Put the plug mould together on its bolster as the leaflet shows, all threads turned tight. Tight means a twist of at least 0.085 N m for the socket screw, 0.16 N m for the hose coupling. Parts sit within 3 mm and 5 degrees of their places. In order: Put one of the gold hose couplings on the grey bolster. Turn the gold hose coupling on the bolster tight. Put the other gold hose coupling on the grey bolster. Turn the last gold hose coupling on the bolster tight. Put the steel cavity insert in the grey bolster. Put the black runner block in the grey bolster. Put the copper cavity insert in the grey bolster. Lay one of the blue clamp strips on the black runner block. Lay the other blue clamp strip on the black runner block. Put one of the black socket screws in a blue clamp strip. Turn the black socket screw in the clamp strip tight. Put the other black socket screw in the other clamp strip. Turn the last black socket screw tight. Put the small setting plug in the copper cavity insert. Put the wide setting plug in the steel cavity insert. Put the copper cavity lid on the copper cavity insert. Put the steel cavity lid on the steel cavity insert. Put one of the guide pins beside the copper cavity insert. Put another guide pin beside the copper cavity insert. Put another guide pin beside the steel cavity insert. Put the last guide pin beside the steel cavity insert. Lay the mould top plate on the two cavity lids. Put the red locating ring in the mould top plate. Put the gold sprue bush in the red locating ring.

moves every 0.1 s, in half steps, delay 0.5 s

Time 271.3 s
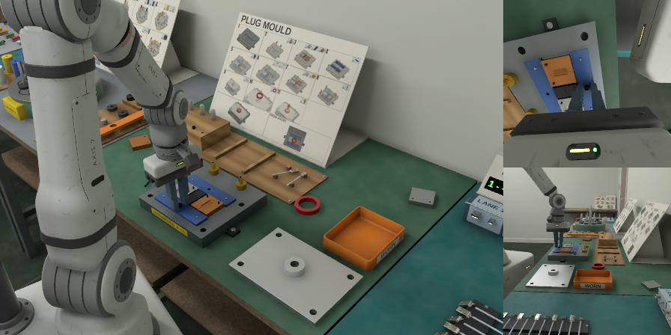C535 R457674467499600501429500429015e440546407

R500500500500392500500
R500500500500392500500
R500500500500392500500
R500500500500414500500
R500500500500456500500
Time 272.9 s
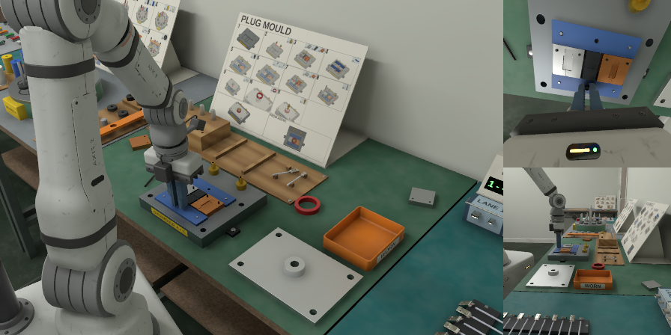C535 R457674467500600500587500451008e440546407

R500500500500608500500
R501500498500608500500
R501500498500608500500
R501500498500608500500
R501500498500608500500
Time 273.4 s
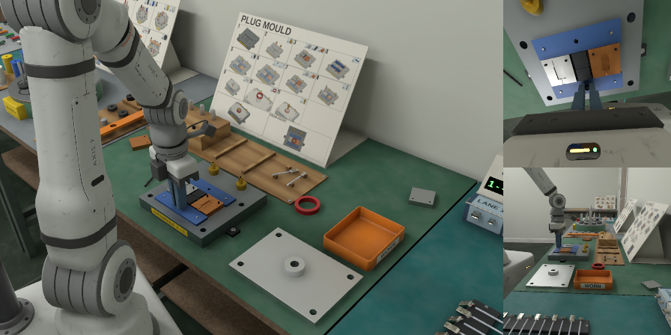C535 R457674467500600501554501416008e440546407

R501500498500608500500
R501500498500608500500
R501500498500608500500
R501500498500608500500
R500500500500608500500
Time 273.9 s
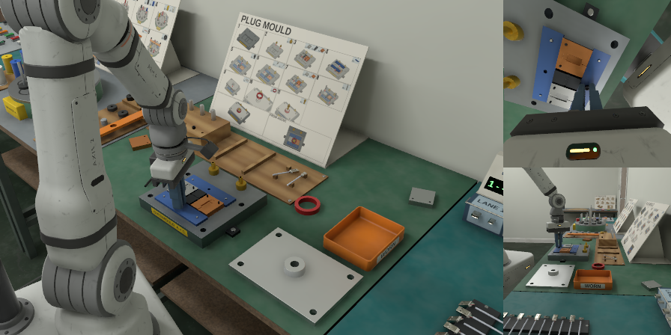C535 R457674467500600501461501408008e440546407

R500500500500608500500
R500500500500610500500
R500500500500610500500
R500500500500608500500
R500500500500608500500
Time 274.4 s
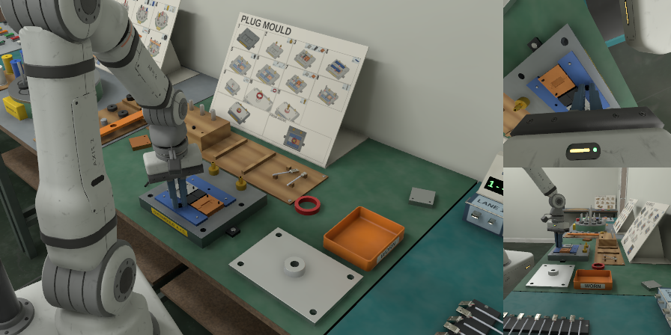C535 R457674467500600501402500480008e440546407

R500500500502608501500
R500500500502608501500
R500500500500608500500
R500500500500608500500
R500500500500608500500
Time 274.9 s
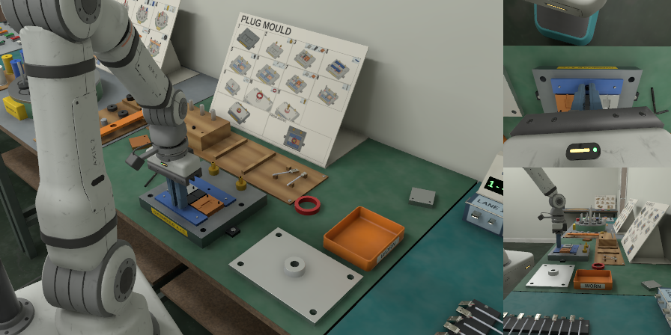C535 R457674467500600500429500570008e440546407

R500500500500608500500
R500500500500608500500
R500500500501608498500
R500500500501608498500
R500500500500608500500
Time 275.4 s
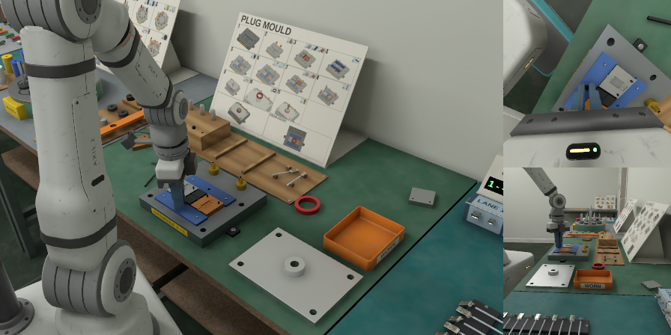C535 R457674467500600500518500598008e440546407

R500500500500602500500
R500498500500566500500
hold
R500498500500504500500
hold
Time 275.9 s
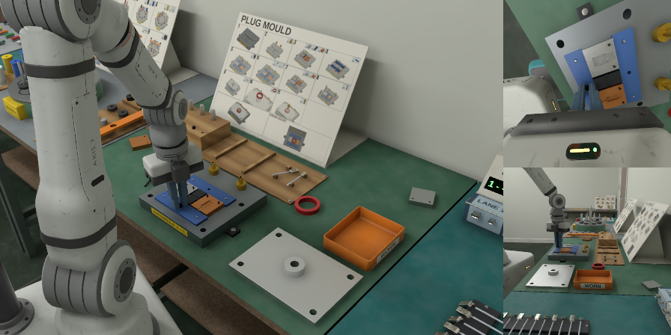C535 R457674467500600501591500541008e440546407

R500498500500500500510
R500498500500500500507
hold
hold
R504500501500492500500
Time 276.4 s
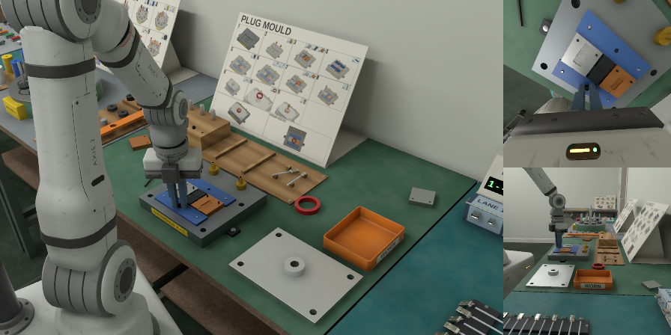C535 R457674467500600500600500493008e440546407

R500500500500456500500
R500500500500416500500
R500500500500396500500
R500500500500392500500
R500500500500390500500
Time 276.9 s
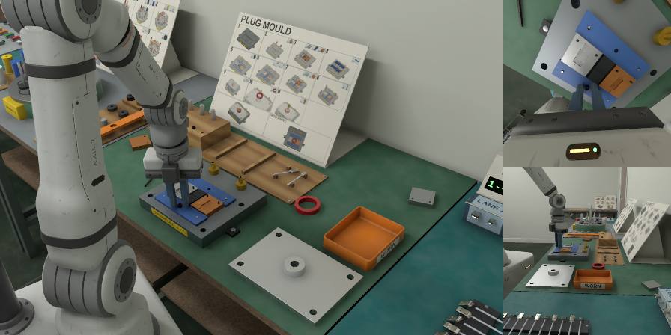C535 R457674467500600500600500494015e440546407

R500500500500390500500
R500500500500390500500
R500500500500390500500
R498500499500392500500
R498500499500392500500
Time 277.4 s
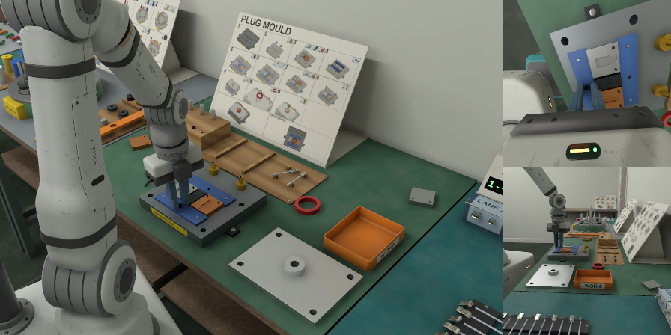C535 R457674467500600500568500573015e440546407

R500498500500390500500
R500500500500390500500
R500500500498390499500
R500500500498390499500
R500498500499390502500
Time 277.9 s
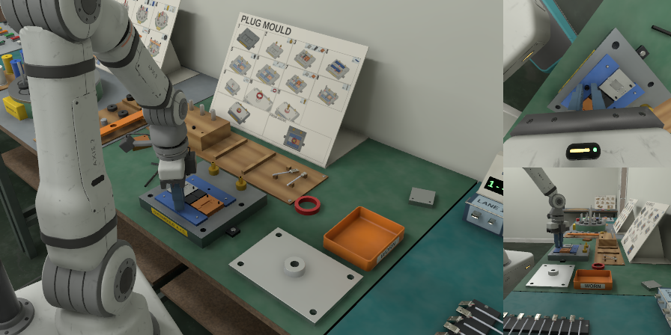C535 R457674467500600501477499597015e440546407

R501500498499392502500
R500500500500392500500
R500500500500390500500
R500498500500390500500
R500500500500390500500
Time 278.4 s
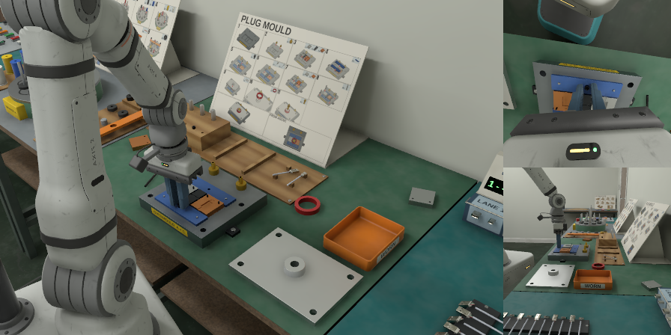C535 R457674467500600501410500543015e440546407

R500500500500390500500
R500500500500392500500
R500498500500392500500
R500498500500390500500
R500500500500390500500
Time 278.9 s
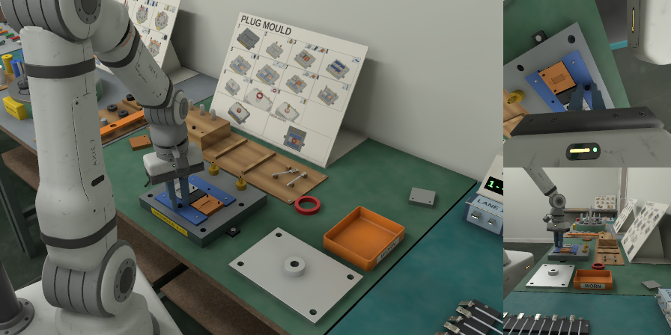C535 R457674467500600500414500449015e440546407

R500500500500398500500
R500500500500434500500
hold
hold
hold
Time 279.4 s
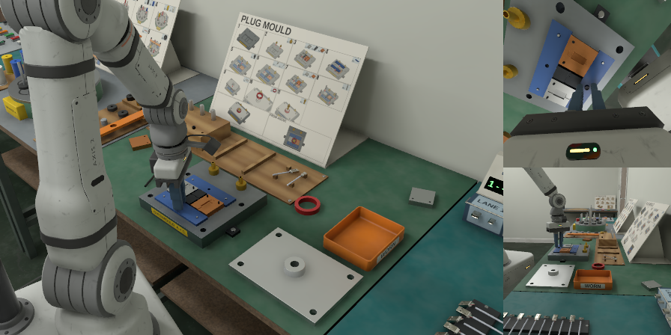C535 R457674467500600500495500400015e440546407

R500500500500500500485
hold
hold
hold
R500500500500524500500
R500500500500566500500
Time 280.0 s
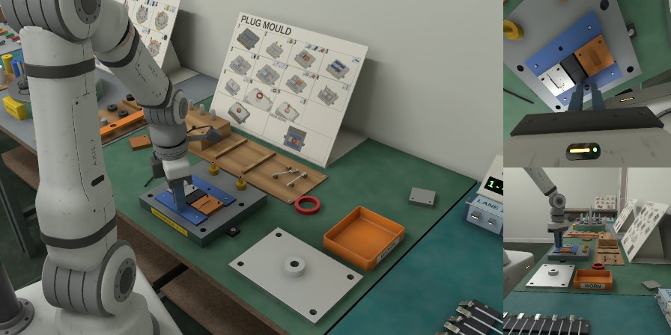C535 R457674467500600500533500406013e440546407

R500500500500600500500
R500500500500610500500
R500500500501612498500
R500500500501612498500
R500500500500612500500
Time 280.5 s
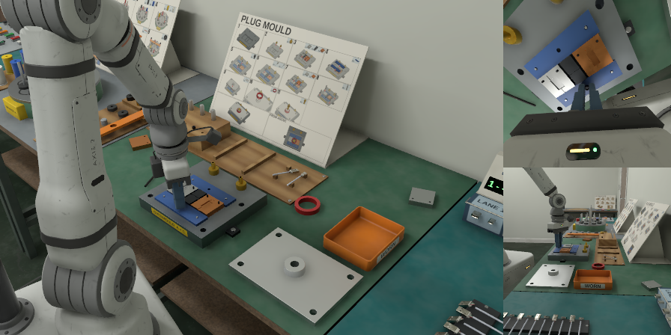C535 R457674467500600500521500402008e440546407

R500500500500612500500
R500500500500612500500
R500500500500612500500
R500500500502588501500
R500500500502546501500
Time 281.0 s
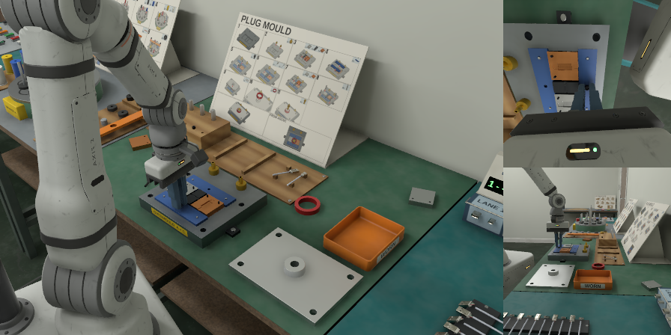C535 R457674467500600501430501428008e440546407

hold
hold
R500500500500498500510
R500500500500500500507
hold
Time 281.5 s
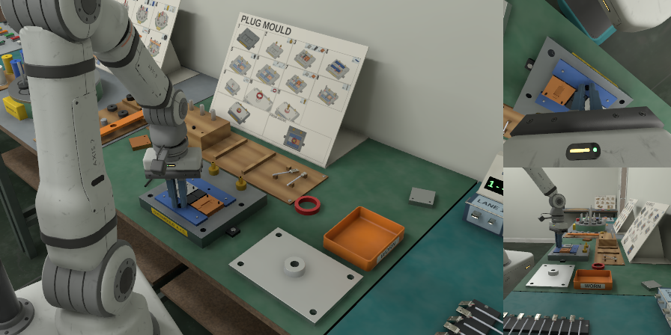C535 R457674467500600501400500509008e440546407

hold
hold
R499500494500498500500
R499500492
R501502493
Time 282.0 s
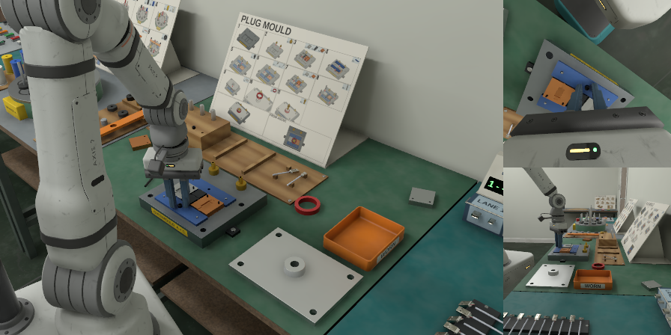C535 R457674467500600501401500511016e440546407

R501504498
R500504500
hold
hold
hold
R500500500500500500485
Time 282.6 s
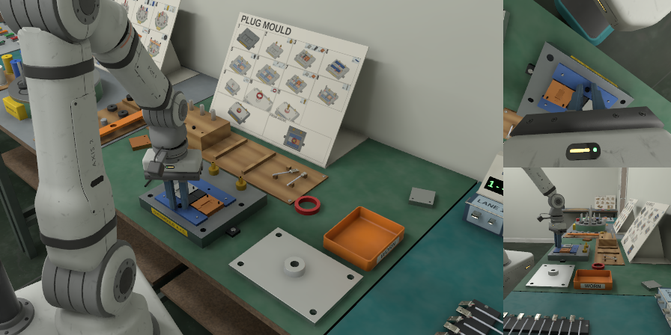C535 R457674466500600501401500510015e440546406

hold
hold
hold
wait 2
R500500500500514500500
R499500502500538500500
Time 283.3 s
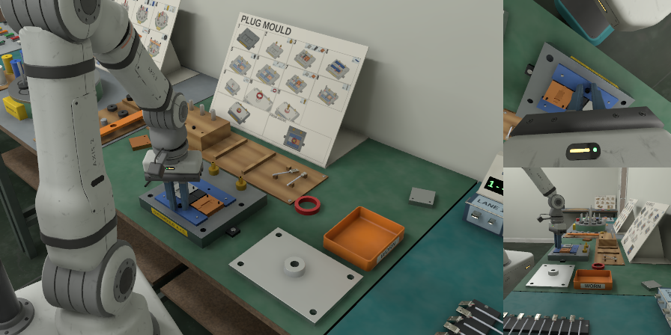C535 R457675466500600501401500510011e440546407

R499500502500556500500
R499500502500562500500
R499500502500562500500
R499500502500562500500
R499500502500564500500
R499500502500564500500
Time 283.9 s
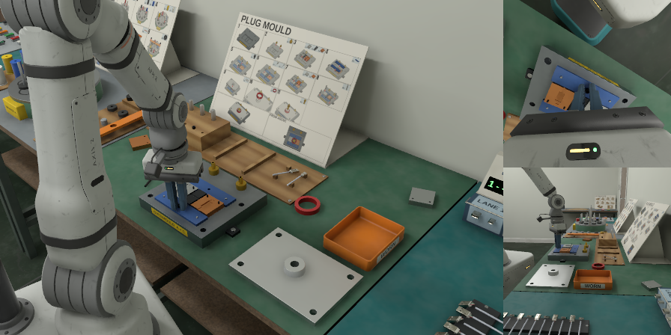C535 R457675466500600501402499522008e440546407

R499500502500564500500
R499500502500562500500
R499500502500562500500
R499500502500562500500
R499500502500550500500
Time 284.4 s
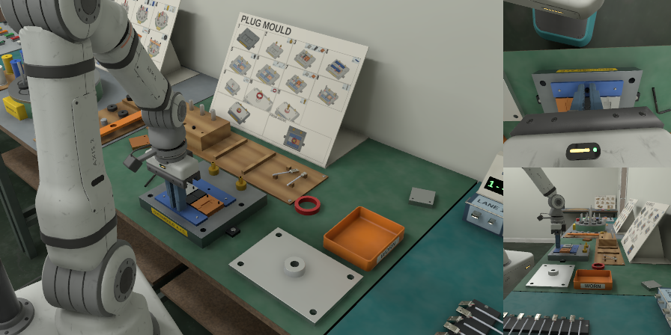C535 R456675466500600501429499570009e440546407

R500500500500526500500
R500500500
hold
hold
R500500500500500500510
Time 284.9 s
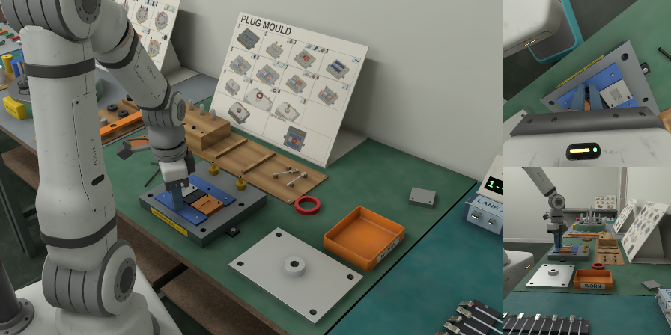C535 R456675467500600501478499597009e440546408

R500500500500500500507
hold
hold
R500490500500498500500
R500476500500496500500
R501460518500482500500
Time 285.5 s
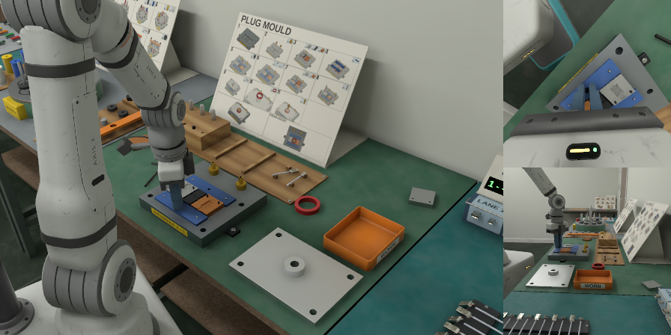C535 R456675467500600500489500599009e440546408

R501448547500464500500
R504450579500444500500
R504464602500428500500
R505482618500416500500
R504492622500410500500
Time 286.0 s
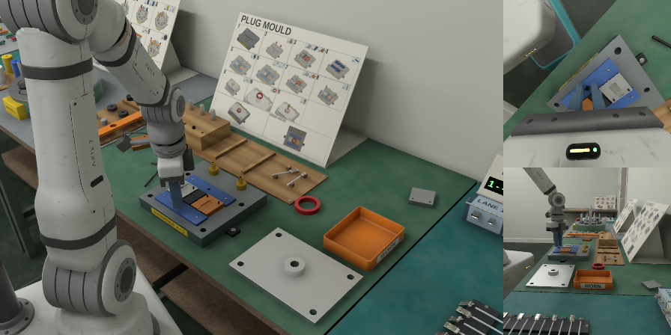C535 R456671467500600501487499599015e440546406

R505496621500406500500
R505500621500406500500
R503502619500406500500
R503502619502406501500
R505500621502410501500
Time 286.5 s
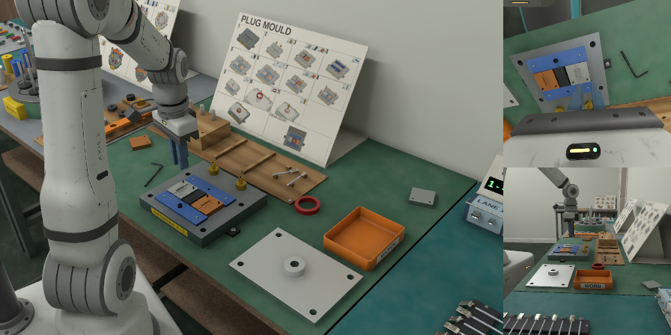C535 R456662491500600500433500574015e441548415

R505502618503418500500
R504506605501432498500
R502512585500448500500
R502520560502464501500
R502524530502480501500
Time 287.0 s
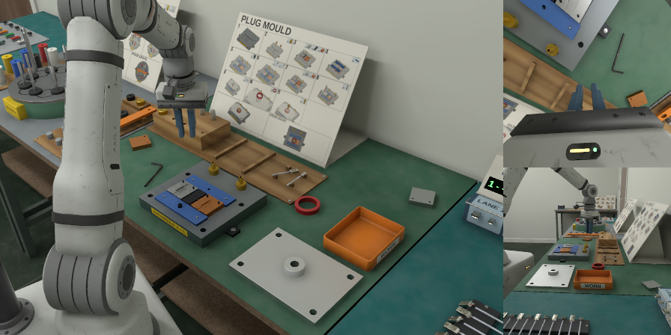C535 R457662522499600500400499499015e444558439

R501518508503492500500
hold
hold
R500498500500500500500
hold
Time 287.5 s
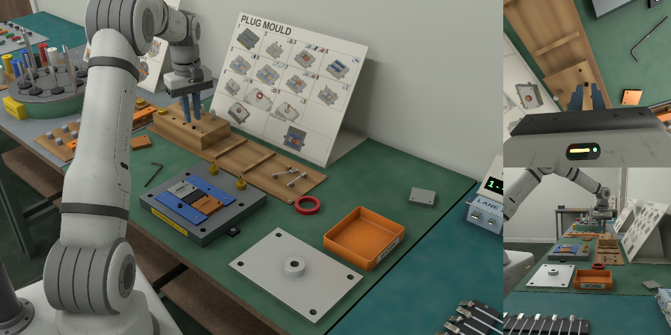C535 R458665545499600500413499451015e446572458

hold
R500500500500500500506
hold
hold
hold
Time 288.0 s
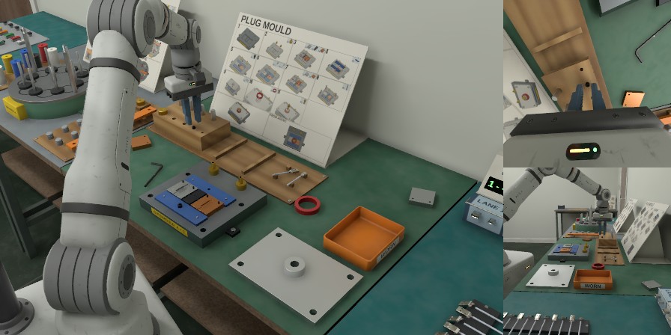C535 R458667545499600501414500449015e446574460

R498504499
R498514499
R498520499
R500518500
R500512500
hold
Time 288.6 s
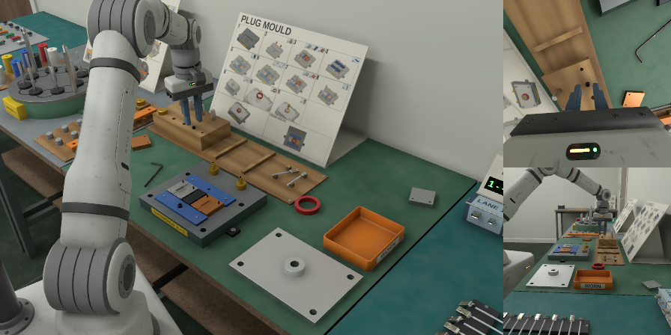C535 R458667545499600501414500449021e446574460

hold
hold
R500500500500500500479
hold
hold
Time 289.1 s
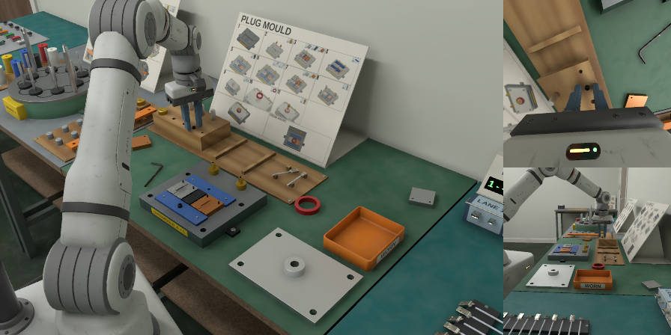C535 R457671545499600501414500449021e446575461

hold
hold
hold
R500498500
R501484498500498500500
R501470493500494500500
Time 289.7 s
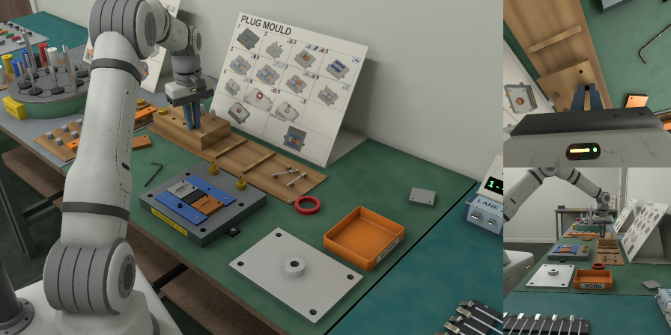C535 R457671545499600501414500449009e446575461

R507464465500478500500
R513468434500456500500
R519478404500434500500
R522490388498420499500
R524498382498410499500
R524498384498406499500
R523498386497406500500
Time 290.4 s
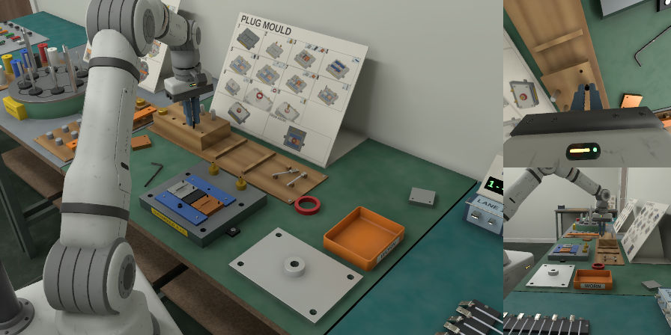C535 R458666543499600501417500444009e446572458

R523500386497406500500
R523502386500410500500
R522506390500418500500
R519514408498434499500
R515524433498452499500
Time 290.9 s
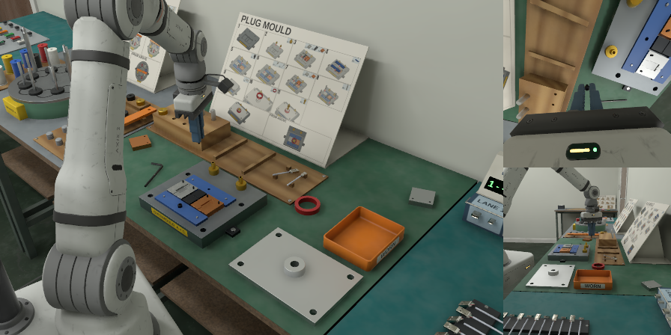C535 R464664515500600501475501403009e447557437

R508528463500470500500
R504526485500486500500
R500516497
R500506500500498500500
hold
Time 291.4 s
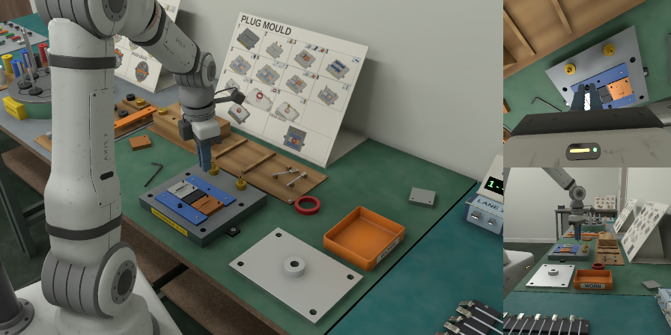C535 R470665487500600501547501412009e446549418

hold
hold
hold
R500504500
R499510502
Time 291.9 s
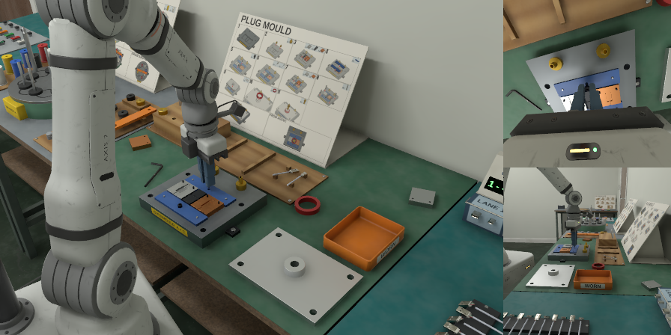C535 R471670482500600501559501419009e446549418

R497512500
R498510499
R500506500
hold
hold
hold
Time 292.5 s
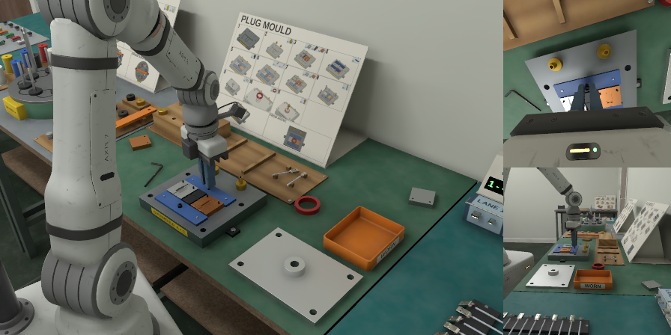C535 R471672482500600501559501419009e447549418

R500502500
R500506500
hold
hold
R500502500499544502500
R500502500500588500500
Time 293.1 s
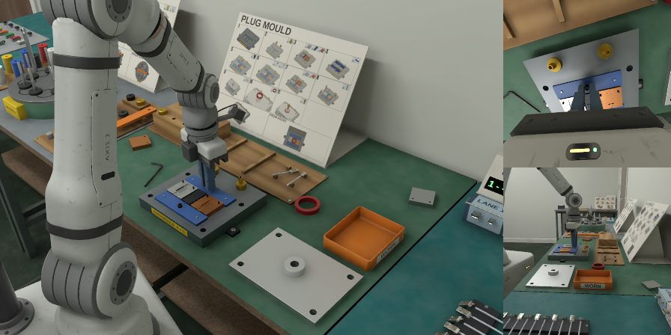C535 R471673482500600501559501419009e447550419

R500502500500608500500
R500502500500610500500
R500502500500610500500
R500502500500610500500
R500502500500610500500
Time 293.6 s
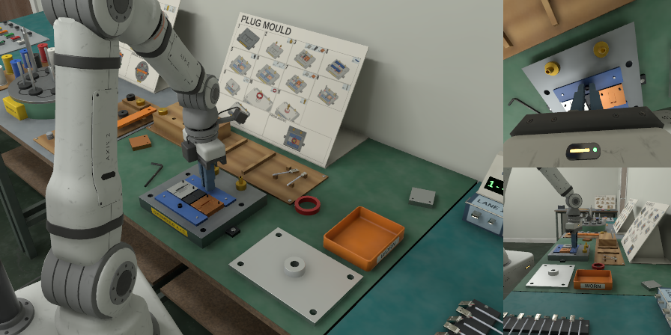C535 R471673482500600501542501409009e447550420

R500502500500610500500
R500502500500610500500
R500502500500610500500
R500502500500610500500
R500502500500610500500
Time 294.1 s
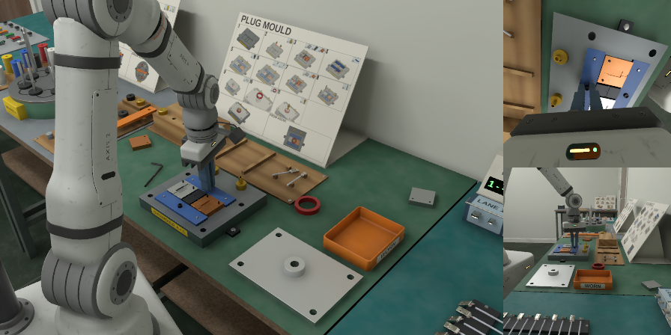C535 R471674482500600501448501415009e447550420

R502502501500610500500
R502502501502610501500
R502502501502610501500
R502502501500610500500
R502502501500610500500
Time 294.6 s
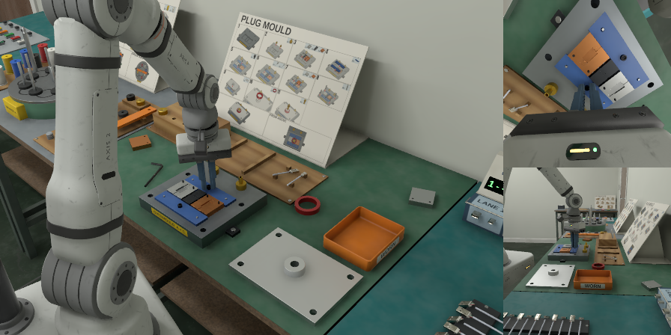C535 R471674482500600500400500496009e447550420

R502502501501610498500
R500502500501610498500
R500502500501610498500
R500502500500610500500
R500502500500610500500
